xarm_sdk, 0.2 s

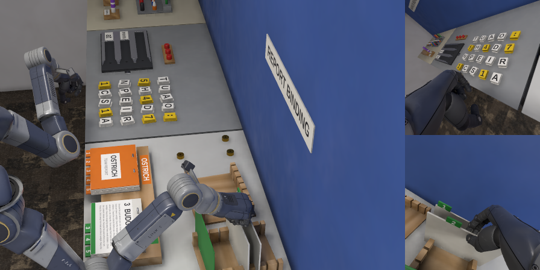R 651 -226 1017, 22 17 -96, 97 -17 19, 0, tips 15 40 124, 23 54 125, 6 53 125, -10 40 59, -21 40 54. L 400 558 997, 0 0 -100, -76 -65 0, 17, tips 17 -24 106, 17 -70 107, 6 -44 74, -10 -40 66, -22 -40 59. Base. Camera 104 -1282 2135, 32 75 -58, 92 -39 0
right.set_servo_cartesian([650.7, -225.8, 1016.9, 168.7, -11.6, 82.4])
right.set_gripper_position(0)
right.move_thumb(14.8, 40.1, 123.7)
right.move_index(23.4, 53.8, 125.0)
right.move_middle(5.6, 53.5, 124.6)
right.move_ring(-9.6, 40.4, 59.0)
right.move_little(-21.0, 40.0, 53.7)
left.set_servo_cartesian([400.2, 558.2, 997.2, 179.8, -0.2, -49.8])
left.set_gripper_position(152)
left.move_thumb(16.9, -24.4, 106.2)
left.move_index(16.9, -69.5, 107.5)
left.move_middle(6.3, -43.7, 74.1)
left.move_ring(-10.0, -40.2, 65.8)
left.move_little(-21.7, -39.6, 59.1)
base.move(0.0, 0.0, 0.0)

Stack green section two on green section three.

right.set_servo_cartesian([650.4, -226.6, 1031.2, 168.7, -11.6, 82.4])
right.set_gripper_position(3)
right.move_thumb(17.9, 61.8, 114.2)
right.move_index(20.8, 41.9, 120.0)
right.move_middle(5.5, 44.2, 119.8)
right.move_ring(-9.6, 41.5, 56.8)
right.move_little(-20.7, 40.3, 52.3)
left.set_servo_cartesian([400.0, 558.2, 997.2, 179.8, -0.2, -49.8])
left.move_thumb(16.6, -24.7, 106.2)
left.move_index(16.8, -69.4, 107.5)
left.move_middle(6.3, -43.5, 73.4)
left.move_ring(-10.1, -40.4, 65.4)
left.move_little(-21.5, -39.6, 59.2)
base.move(0.1, 0.1, 0.0)
